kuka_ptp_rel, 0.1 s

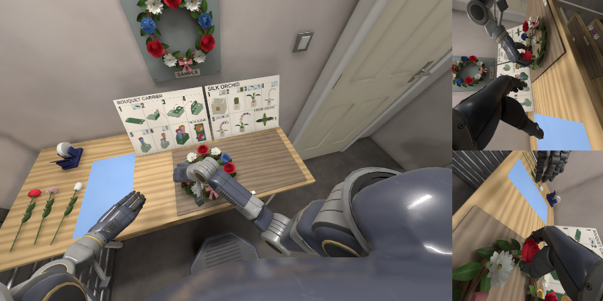R joints -30 10 -7 93 10 -62 -46, 427 77 72, 36 -9 -93, 25 97 0, 26, tips 15 25 124, 23 68 125, 6 64 124, -10 42 58, -21 41 53. L joints 13 -30 33 124 70 -72 -122, 324 291 135, 64 24 -73, -44 89 -9, 96, tips 15 12 123, 21 -106 124, 4 -106 125, -13 -107 122, -28 -104 102. Torso joints 708. Base. Head -15 55. Camera 101 -18 708, 55 -15 -82, -26 -97 0

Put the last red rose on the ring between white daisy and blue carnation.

R: PTP_REL {A1 0.01, A2 0.06, A3 0.00, A4 -0.25, A5 0.04, A6 0.19, A7 -0.05}
R: GRIP(11.3)
